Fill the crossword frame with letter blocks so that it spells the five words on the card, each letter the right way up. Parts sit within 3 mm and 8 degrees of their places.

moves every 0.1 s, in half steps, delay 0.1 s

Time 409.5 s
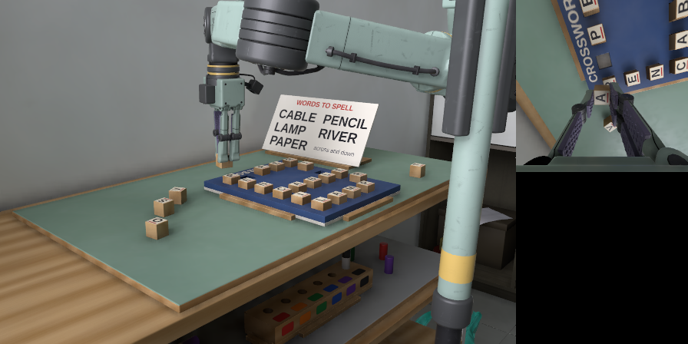C515 R486557512499600499556500417025e508497424

R549520526502466499500
R521532512500486500500
R505528504
R500520500
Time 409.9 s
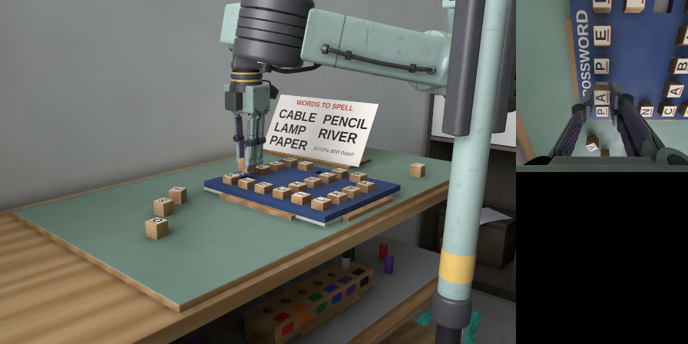C515 R495561517500600500572500431025e506497427

R500510500
hold
R500500500500498500500
hold
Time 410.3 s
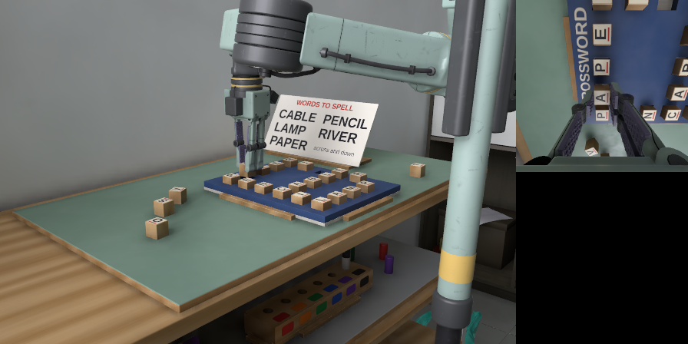C515 R495563517500600500572500431025e506498427

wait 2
R498502499
R498504499
R498508499
R500510500
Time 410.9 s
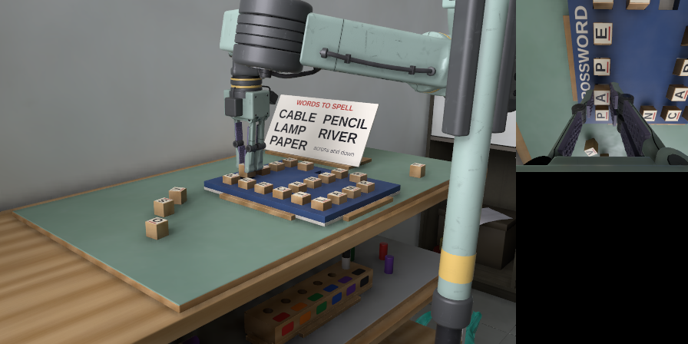C515 R495564517500600500573500431025e506499427

R500510500
R500510500
R500510500
R500510500
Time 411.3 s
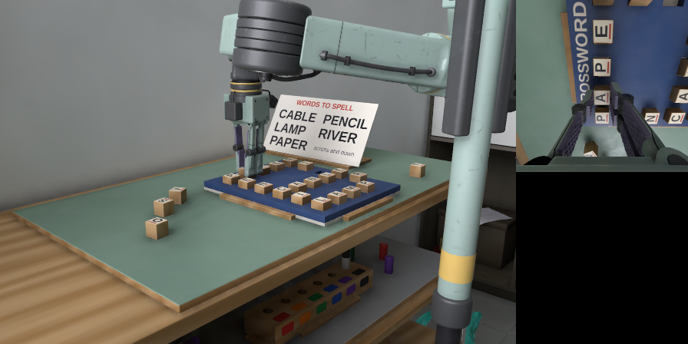C515 R495566517500600500573500431025e506500427

R500508500
R500504500500502500510
R500500500500502500508
hold
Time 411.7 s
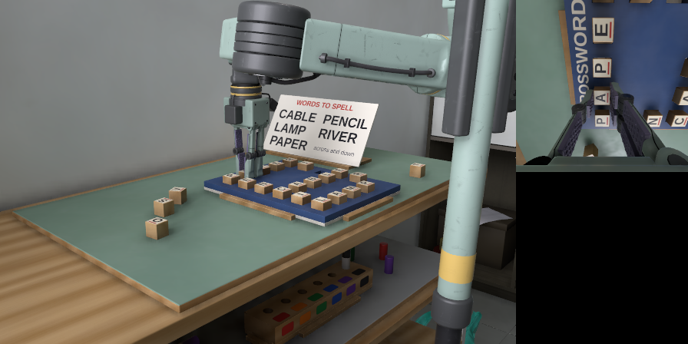C515 R495567517500600500572500431026e506501427

R500500500
hold
hold
R500484500
R495470496500504500507
